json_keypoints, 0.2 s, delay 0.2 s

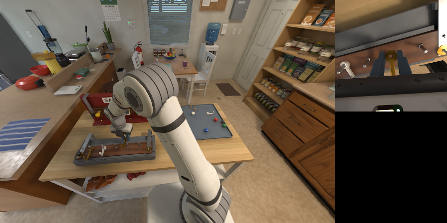R 430 349 140, 0 0 -100, -21 -98 0, 24. Base. Camera 6 141 731, 73 -9 -68, -12 -99 0
{"arm": {"points": [429.7, 349.5, 259.8, 434.9, 370.5, 139.8, 425.5, 327.8, 139.9]}, "base": [0.0, 0.0, 0.000]}

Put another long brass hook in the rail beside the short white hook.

{"arm": {"points": [412.1, 422.0, 256.1, 413.4, 441.7, 136.1, 412.0, 403.2, 136.0]}, "base": [0.1, 0.0, 0.000]}
